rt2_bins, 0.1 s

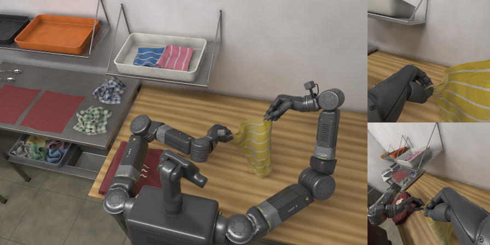R 478 -264 372, -53 66 -54, 84 52 -18, 0, tips 14 42 126, 20 51 126, 4 49 126, -12 47 122, -27 49 109. L 465 -126 219, 36 -63 -69, -89 -46 -4, 0, tips 16 -43 122, 21 -58 125, 4 -56 124, -13 -53 122, -28 -54 109. Base. Camera -302 -249 1293, 58 24 -78, 27 -96 -10

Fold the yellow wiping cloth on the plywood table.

0 130 121 123 125 122 127 255 128 128 128 128 128 128 128 128 128 128 128 128 128 128 128 120 128 135 136 132 124 255 128 128 128 128 128 128 128 128 128 128 128 128 128 128 128 128 128 128
